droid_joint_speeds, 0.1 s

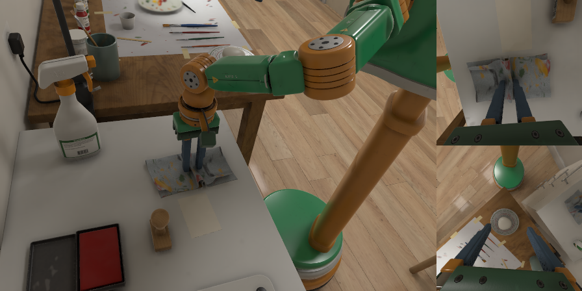R joints 123 -2 -92 71 -58 97 -106, 327 35 1017, 0 0 -100, 0 100 0, 80. L joints 50 85 -73 89 87 -67 -38, 290 411 764, 0 1 -100, 66 75 0, 18. Torso joints 734. Camera 78 821 1291, 26 -66 -71, -88 -47 11

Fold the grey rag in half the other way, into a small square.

[0.00, -0.01, 0.00, -0.01, 0.00, 0.00, -0.01, 0.00, 0.03, -0.01, 0.02, -0.05, 0.02, -0.05, -0.05, 0.87, 0.000]
